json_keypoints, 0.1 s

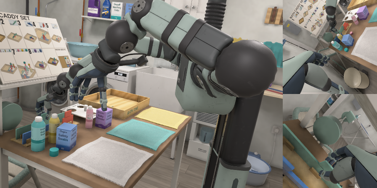R 672 -123 67, 1 0 -100, 91 -42 1, 25, tips 13 21 105, 17 58 105, 4 59 105, -10 59 102. L 408 277 284, 0 0 -100, -76 64 0, 81, tips 13 10 103, 18 -89 104, 3 -89 105, -11 -90 102. Base. Camera 309 889 480, -4 -97 -25, -99 1 12
{"right": {"points": [671.6, -122.7, 187.0, 652.1, -113.7, 66.9, 692.7, -132.5, 67.2], "thumb": [12.5, 21.2, 104.6], "index": [17.4, 58.0, 105.4], "middle": [3.7, 59.1, 104.7], "ring": [-10.1, 59.2, 102.2]}, "left": {"points": [408.5, 277.1, 404.1, 370.0, 309.6, 284.1, 446.9, 244.8, 284.0], "thumb": [12.6, 10.3, 103.3], "index": [17.7, -89.0, 104.3], "middle": [3.4, -89.5, 105.3], "ring": [-10.6, -90.1, 102.1]}, "base": [0.0, 0.0, 0.000]}

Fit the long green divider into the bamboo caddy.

{"right": {"points": [671.6, -122.8, 187.3, 655.2, -115.1, 67.1, 689.6, -131.0, 67.4], "thumb": [12.5, 25.8, 104.6], "index": [17.4, 53.9, 105.3], "middle": [3.7, 55.6, 105.7], "ring": [-10.1, 55.2, 102.2]}, "left": {"points": [408.6, 277.1, 404.0, 370.0, 309.6, 284.1, 447.0, 244.8, 284.0]}, "base": [0.0, -0.1, 0.000]}
